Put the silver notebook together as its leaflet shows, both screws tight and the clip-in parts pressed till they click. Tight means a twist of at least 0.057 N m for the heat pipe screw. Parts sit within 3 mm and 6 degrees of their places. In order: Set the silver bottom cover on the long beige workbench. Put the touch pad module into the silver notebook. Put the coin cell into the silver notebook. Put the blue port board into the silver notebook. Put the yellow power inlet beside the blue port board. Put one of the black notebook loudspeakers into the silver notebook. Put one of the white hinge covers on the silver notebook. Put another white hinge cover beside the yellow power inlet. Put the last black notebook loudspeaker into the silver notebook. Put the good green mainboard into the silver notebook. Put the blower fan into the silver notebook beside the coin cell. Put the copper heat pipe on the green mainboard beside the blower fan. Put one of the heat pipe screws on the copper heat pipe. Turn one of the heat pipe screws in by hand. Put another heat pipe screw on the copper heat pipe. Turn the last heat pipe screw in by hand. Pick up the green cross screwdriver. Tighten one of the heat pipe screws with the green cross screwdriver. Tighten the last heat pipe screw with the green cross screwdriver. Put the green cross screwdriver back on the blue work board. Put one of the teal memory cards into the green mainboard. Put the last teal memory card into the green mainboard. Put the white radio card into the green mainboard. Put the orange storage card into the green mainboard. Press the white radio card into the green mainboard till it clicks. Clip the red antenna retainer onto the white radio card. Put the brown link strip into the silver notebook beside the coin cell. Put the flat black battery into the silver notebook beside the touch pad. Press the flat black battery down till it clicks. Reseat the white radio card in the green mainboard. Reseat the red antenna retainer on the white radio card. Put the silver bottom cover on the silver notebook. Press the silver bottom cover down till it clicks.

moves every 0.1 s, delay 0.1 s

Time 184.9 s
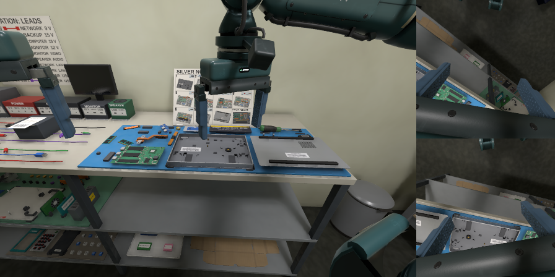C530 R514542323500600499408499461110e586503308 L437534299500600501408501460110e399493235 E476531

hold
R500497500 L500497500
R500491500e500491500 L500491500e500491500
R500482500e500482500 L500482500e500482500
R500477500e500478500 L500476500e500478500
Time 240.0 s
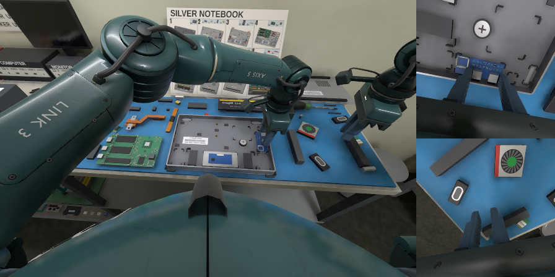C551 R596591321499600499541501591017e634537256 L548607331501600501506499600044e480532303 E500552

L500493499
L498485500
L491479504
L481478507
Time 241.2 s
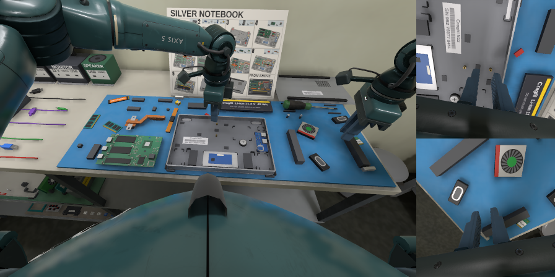C551 R596591321499600499541501591017e634537256 L506597346501600500521499598021e445521310 E500552

L445500519500505501500
L445500520500506500500
L444501520500506500500
L444501520500505500500
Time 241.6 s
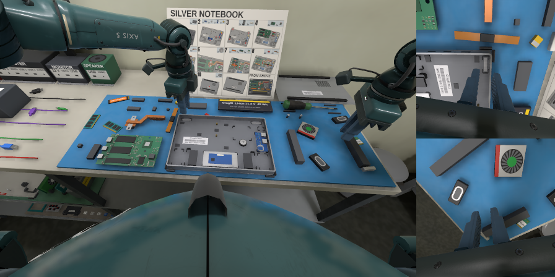C551 R596591321499600499541501591017e634537256 L478597356501600501530499595021e424522307 E500552

L445500520500505500500
L446500520500505501500
L450500518500506501500
L457501515500506500500
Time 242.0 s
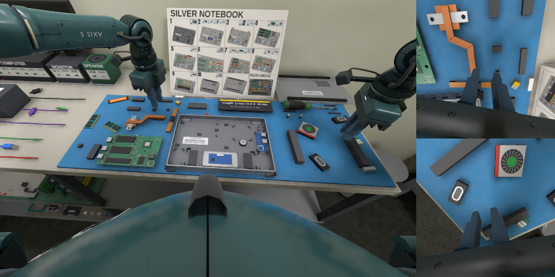C551 R596591321499600499541501591017e634537256 L455597365501600501538499593021e413525304 E500552

L466502512
L476503509
L488502505
L496501502
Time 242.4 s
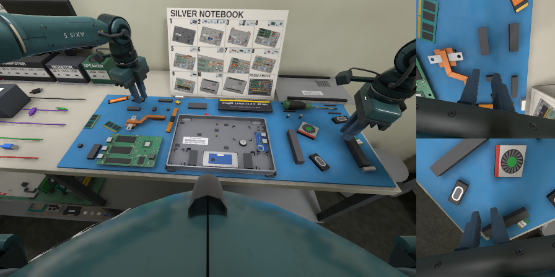C551 R596591321499600499541501591017e634537256 L444598369501600500540499592021e410528303 E500552

hold
L500500500
B500500499
B500500489
B500500472
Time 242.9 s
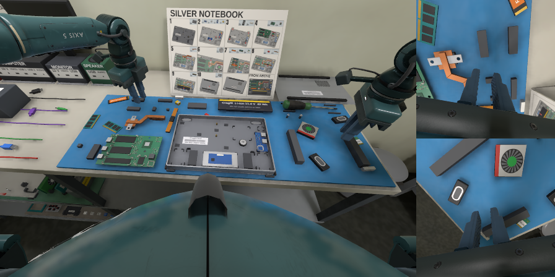C551 R596591321499600499541501591017e634537256 L443598369501600501540499592021e410528303 E500552

L501500500500501500500 B500500456
B500500447
B500500447
B500500457
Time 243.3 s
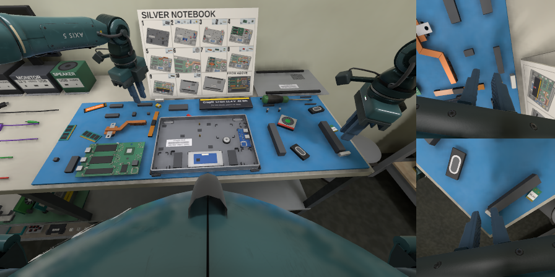C551 R596591321499600499541501591017e634537256 L444598369501600501541499591021e410528303 E500552

B500500475
hold
hold
hold
